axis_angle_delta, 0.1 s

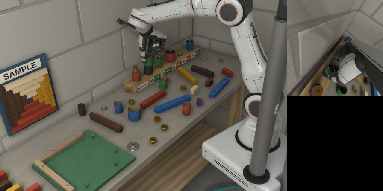R 688 75 135, 15 4 -99, 39 -92 3, 39, tips 21 34 176, 34 94 178, 9 95 177, -15 61 80, -31 60 72. Base. Camera -517 894 832, 71 -46 -54, -57 -82 -5

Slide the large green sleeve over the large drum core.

position: 0.2 0.0 -0.2; rotation: 0.29 -0.61 0.74 0.1; gripper: 2.4; thumb: 0.1 2.1 -0.5; index: -0.2 -1.3 -0.4; middle: 0.0 -0.8 -0.3; ring: 0.0 0.0 0.0; little: 0.1 0.0 0.0
base: 0.0 0.0 0.0
